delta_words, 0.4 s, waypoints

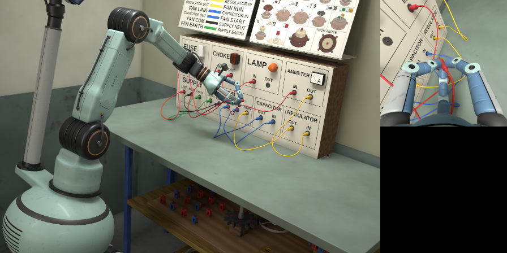R 215 446 1589, 85 49 -20, -52 70 -48, 7, tips 0 -12 144, 10 5 146, -10 4 146. Base. Camera 630, 2 34 94, 100 -7 0

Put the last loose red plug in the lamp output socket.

R right 50 up 38 away 28 tipnear 19 ccw 29 tipright 11 close 7t500508496i485492490m516492490
